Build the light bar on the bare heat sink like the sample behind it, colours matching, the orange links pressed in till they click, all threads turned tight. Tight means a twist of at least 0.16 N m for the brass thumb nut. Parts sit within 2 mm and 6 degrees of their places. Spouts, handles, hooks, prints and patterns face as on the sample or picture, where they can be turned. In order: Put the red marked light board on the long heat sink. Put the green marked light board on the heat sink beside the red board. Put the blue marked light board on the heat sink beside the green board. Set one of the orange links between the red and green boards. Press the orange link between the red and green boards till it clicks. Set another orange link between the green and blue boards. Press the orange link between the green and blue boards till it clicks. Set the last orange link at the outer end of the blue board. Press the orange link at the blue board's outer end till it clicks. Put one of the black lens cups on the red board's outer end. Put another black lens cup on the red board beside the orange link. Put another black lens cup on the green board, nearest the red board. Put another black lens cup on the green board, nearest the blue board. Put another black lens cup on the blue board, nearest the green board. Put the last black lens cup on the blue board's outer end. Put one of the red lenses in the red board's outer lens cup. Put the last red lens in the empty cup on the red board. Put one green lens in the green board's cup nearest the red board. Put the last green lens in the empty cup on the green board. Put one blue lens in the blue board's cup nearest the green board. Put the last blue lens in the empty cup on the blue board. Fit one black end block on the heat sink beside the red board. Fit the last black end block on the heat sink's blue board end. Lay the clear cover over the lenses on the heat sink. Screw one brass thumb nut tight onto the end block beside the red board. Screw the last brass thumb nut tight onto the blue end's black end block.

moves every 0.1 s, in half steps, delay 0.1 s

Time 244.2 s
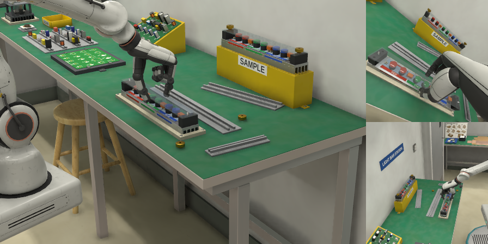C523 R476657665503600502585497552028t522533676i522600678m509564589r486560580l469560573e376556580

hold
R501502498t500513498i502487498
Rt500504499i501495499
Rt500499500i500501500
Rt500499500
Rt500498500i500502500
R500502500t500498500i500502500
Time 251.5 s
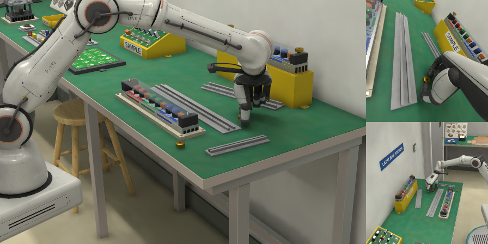C523 R540674650500600501506499600011t524544655i524591657m509561605r486557594l470555585e447578599

Ri501495500
Rt500496500i500499500
Rt500499499i500499499m500500499r500500499l500500499
R498500499t500502498i500497498m500500496r500500496l501500496
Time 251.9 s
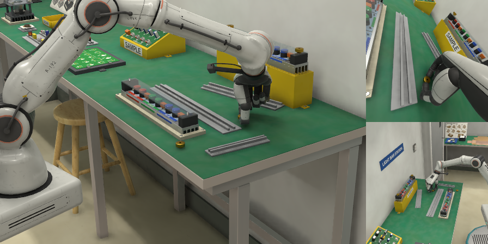C523 R540674650500600501506499600010t524543655i525588657m509561605r486557594l470555585e447577599

Rt501505498i501495498m500500495l501501496
R498496499m500500495r500500496l502501496
R497484500m500500495r500500496l501501496
R491470506m500500496r500500496
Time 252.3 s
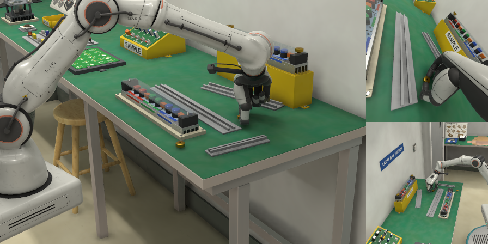C523 R540674650500600501506499600008t525545654i526586656m509562599r486557589l471556580e447578599

R468462519500496500500m500500496r500501496l500500497
R442462534499494502500t500504499i500496499m500500496r500501496l500501497
R422466547500494500500
R412472554500492500500m500500496r500501496l500501497
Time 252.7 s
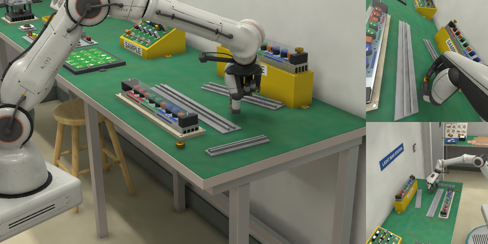C523 R532667655500600501503499600008t525545654i525586656m509562594r486558584l470557576e441573600

R410476553500492500500
R410478553499492502500m500501497r499501497l500501497
R408476556500492503500
R408478556500492503500m500502498r499502498l500501499
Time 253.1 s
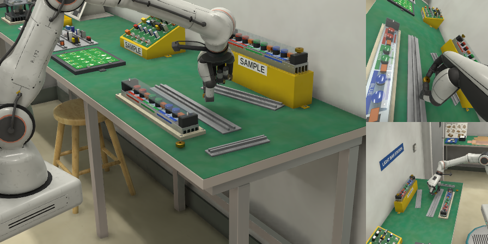C523 R512662667500600500498500600008t525545654i525586656m509562590r486559581l469558573e427565602

R409478554502492501500
R410478553500492500500
R409476554500492500500
R409478554502492501500
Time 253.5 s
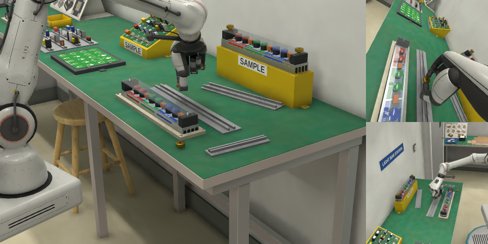C523 R493657679501600500492500600009t525545654i525586656m509564589r486560580l469559572e415560603

R410478553500492503500
R409478554500492503500
R409480554502492501500
R412484554502492501500
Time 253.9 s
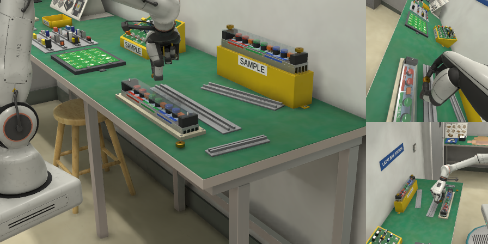C523 R473653691500600500486500599009t525545654i525586656m509564589r486560580l469559572e405557602

R418494549502494501500
R426506545502494501500
R447516530
R472520517503498502500
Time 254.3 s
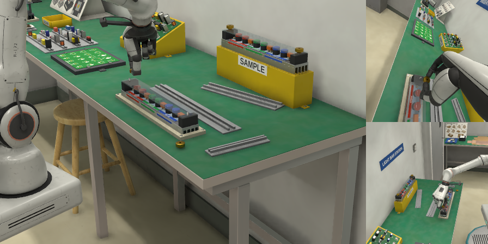C523 R456653702501600499481501598009t525545654i525586656m509564589r486560580l469559572e399556601

R490514503
R498504499
R501498498
hold
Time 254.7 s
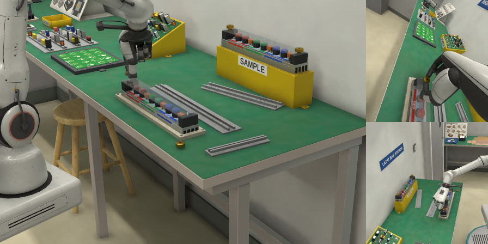C523 R454656703500600500481499598009t525545654i525586656m509564589r486560580l469559572e399556601

hold
R501504498503500500500
R502510497506500499500
R502514497
R501512498
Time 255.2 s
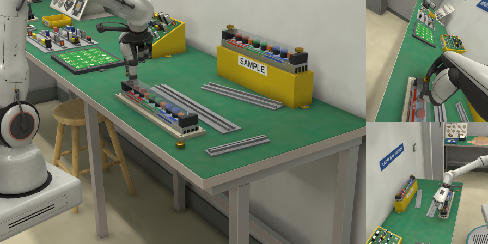C523 R454657703500600502480498598009t525545654i525586656m509564589r486560580l469559572e399556601

R498508499502500501500
Rt500504499i501496498r500501499
hold
Ri501496499
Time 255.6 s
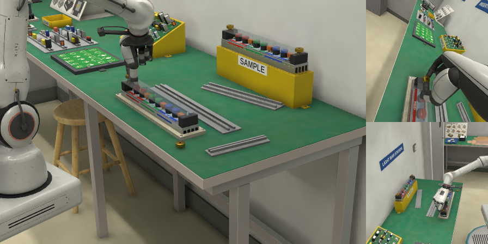C523 R454659704499600504481496598008t524546653i525586656m509564589r486560579l469559572e399556601

Rt501504499i501495499r500501500
R500502497500510500500t501506499i501494498
R499502494500518500500
R499502494500522500500i501494498
